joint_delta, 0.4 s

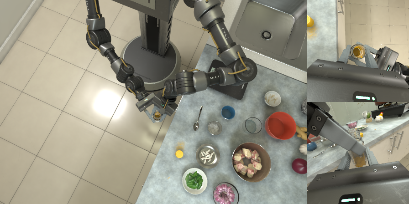R joints 42 -15 -71 59 2 -9 -145, 562 318 36, 50 85 -14, 86 -51 0, 43. L joints 70 56 -72 118 -70 -32 -53, 561 315 70, 54 -13 -83, -23 -97 0, 41. Torso joints 735. Camera 740 381 1101, -22 -11 -97, -42 91 0

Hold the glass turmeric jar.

R500500500499500500500492 L501499500499499501501519
